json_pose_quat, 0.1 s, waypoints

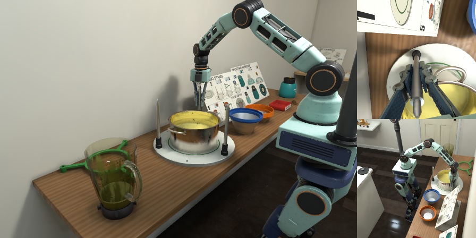R 618 -83 150, -1 1 -100, -93 -36 0, 15. Base. Camera -152 932 564, 63 -68 -37, -74 -67 0
{"arm": {"position": [0.618, -0.083, 0.150], "rotation": [0.002, -0.824, 0.566, 0.005], "gripper": 0.015}, "base": [0.000, 0.000, 0.000]}

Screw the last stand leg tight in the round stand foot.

{"arm": {"position": [0.619, -0.083, 0.150], "rotation": [0.003, -0.758, 0.652, 0.005], "gripper": 0.000}, "base": [0.000, 0.001, 0.000]}
